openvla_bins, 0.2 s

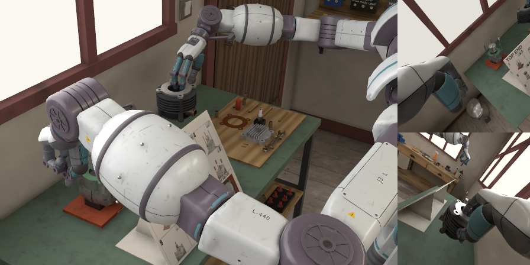R -46 -161 1749, -21 95 22, -47 10 -88, 37, tips 21 29 153, 30 86 154, 6 87 156. L -265 97 1054, -3 86 51, 67 40 -63, 0, tips 30 -55 100, 26 -60 154, 8 -55 93. Base. Camera 1038, 3 -86 -51

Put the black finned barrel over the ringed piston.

106 130 99 128 128 128 48 128 128 128 128 128 128 128 128 128 128 128 128 128 128 128 0 128 128 128 128 128 128 128 128 128 128 128 128
